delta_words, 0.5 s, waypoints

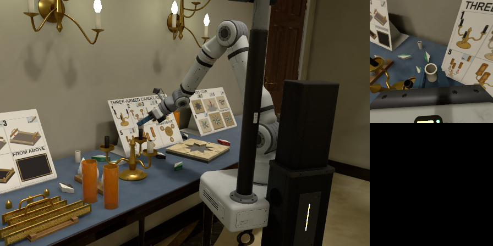R -187 360 1481, -81 57 14, 16 -1 99, 24. Base. Camera 1333, 1 23 97, 100 -4 0

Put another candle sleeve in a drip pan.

R right 6 up 41 near 55 tipaway 0 close 5 B500500500
